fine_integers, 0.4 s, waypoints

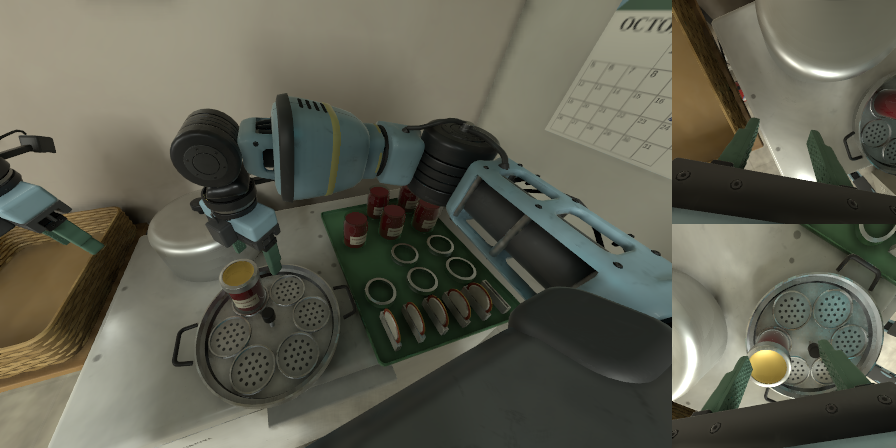R 484 -14 167, 3 -3 -100, -83 -55 -1, 80. L 605 256 205, 13 -11 -99, -67 -74 -1, 58. Base. Camera 178 -33 494, 67 -30 -68, -41 -91 0
48355,-1354,16664,27571,-14808,710,7990,60544,25562,20467,28707,-11111,2539,5796,0,0,0

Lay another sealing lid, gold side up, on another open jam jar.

45663,-12206,15664,29987,-7587,2723,7990,60642,25437,20484,28718,-11120,2534,5796,5,3,1
